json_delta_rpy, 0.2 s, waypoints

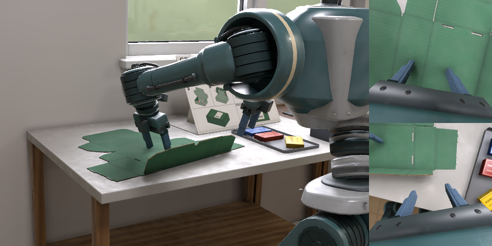R 376 -172 93, 34 1 -94, 27 -96 9, 70. L 573 10 17, 1 -35 -94, -100 -1 0, 79. Base. Camera -579 1004 465, 70 -67 -23, -69 -73 3

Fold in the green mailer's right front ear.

{"right": {"position": {"x": -3.7, "y": -22.6, "z": -6.0}, "rotation": {"roll": 4.8, "pitch": 1.1, "yaw": -13.0}}, "left": {"position": {"x": -3.2, "y": -0.4, "z": -12.6}, "rotation": {"roll": 0.4, "pitch": -0.3, "yaw": -0.1}, "grip": 0.73}}
